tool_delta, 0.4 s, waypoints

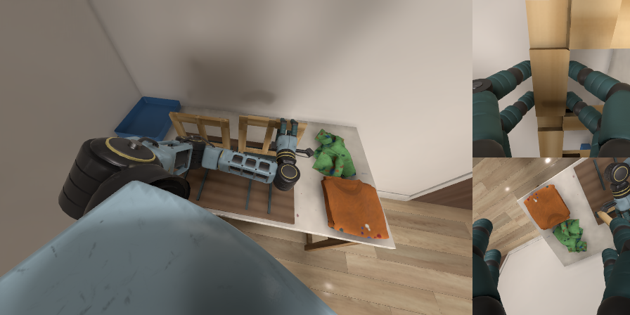R 354 45 98, 0 100 0, -76 0 65, 112, tips 19 -66 131, 19 66 131, -19 66 131, -19 -66 131. L 186 430 430, 18 3 98, -2 100 -3, 27, tips 19 20 130, 19 -23 131, -19 -22 131, -19 21 130. Base. Head 41 56. Camera 660, 0 83 56, 100 0 0

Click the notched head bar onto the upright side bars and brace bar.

R500500500 L501511500500500500485t499471485i500545470m500545470r500457472 B500500500 E499500
